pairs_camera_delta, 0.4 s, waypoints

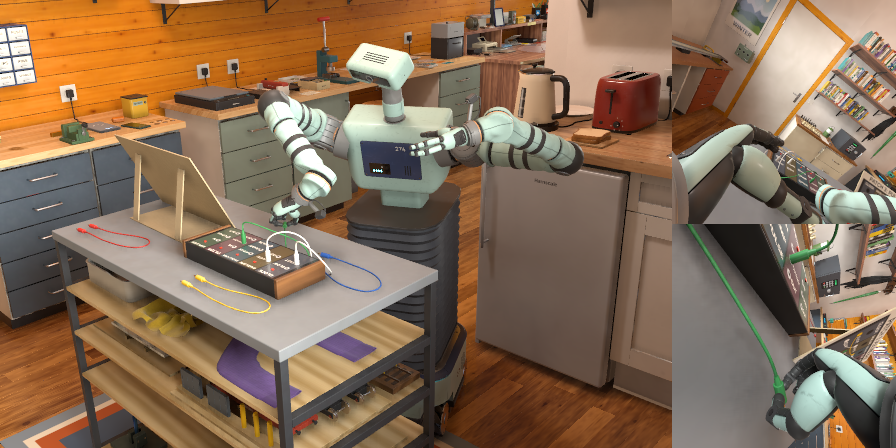R -145 4 2025, -3 60 80, -100 4 -7, 2, tips 15 27 90, 15 48 91, 6 37 58. L 204 -202 1781, -90 6 43, 36 -46 81, 81, tips 13 10 103, 18 -89 104, 3 -89 105. Base. Camera 748, -4 -93 -35

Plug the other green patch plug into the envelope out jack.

R: position x=-14 y=-61 z=-56 rotation rx=-15.3 ry=+0.1 rz=-1.3 grip=-2 thumb thumb_x=+1 thumb_y=+15 thumb_z=-7 index index_x=+3 index_y=-14 index_z=-9 middle middle_x=+0 middle_y=+0 middle_z=-3 | L: position x=+0 y=-1 z=+0 rotation rx=+0.0 ry=+0.0 rz=-0.1
